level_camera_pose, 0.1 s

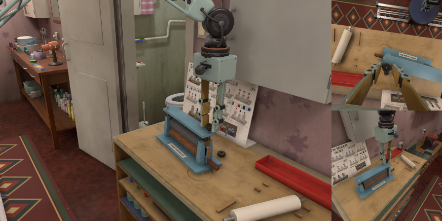R 157 404 863, 0 100 0, -59 0 81, 42. Base. Camera 591, 0 38 92, 100 0 0
R539601466500600500441500581042 B500500500

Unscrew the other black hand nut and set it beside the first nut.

R539601466500600500441500581002
